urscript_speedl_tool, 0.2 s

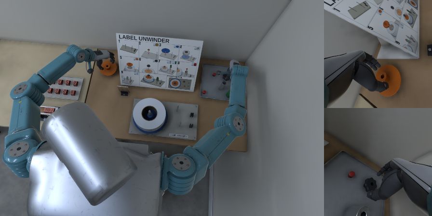R 378 1024 550, 0 100 -1, 36 1 93, 38, tips 15 11 124, 15 83 125, 6 44 74. L -306 1015 601, 0 100 0, -75 0 -66, 53, tips 15 -13 124, 21 -80 125, 4 -81 126. Base. Camera 1077, 0 95 32, 100 0 0

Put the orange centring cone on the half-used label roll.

speedl(in_tool([0.000, 0.000, 0.000, 0.00, 0.00, 0.00]), a=5) # right
rq_move(156) # right
set_thumb([0.000, 0.000, 0.000]) # right
set_index([0.000, 0.000, 0.000]) # right
set_middle([0.000, 0.000, 0.000]) # right
speedl(in_tool([-0.003, 0.000, 0.062, 0.00, 0.00, 0.00]), a=5) # left
rq_move(133) # left
set_thumb([0.000, -0.011, 0.000]) # left
set_index([0.000, 0.013, 0.000]) # left
set_middle([0.000, 0.013, 0.000]) # left
set_base([0.000, 0.000, 0.00])
